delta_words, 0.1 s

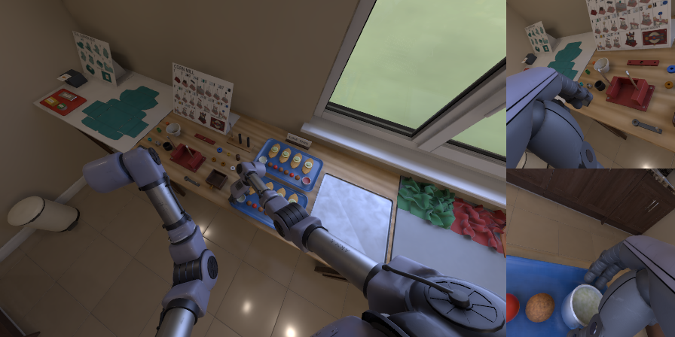R -67 877 300, 0 100 0, -85 0 -53, 59, tips 15 8 124, 24 82 126, 5 83 126, -11 41 61, -27 39 55. L -340 523 270, 0 100 0, 42 0 -91, 96, tips 15 12 123, 26 -105 124, 5 -106 125, -16 -106 122, -40 -102 103. Base. Camera 913, 0 88 48, 100 0 0

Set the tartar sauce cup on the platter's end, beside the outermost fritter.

R right 3 up 31 away 6 open 19t500489500i501511500m500511500r500499503l500499503 L right 0
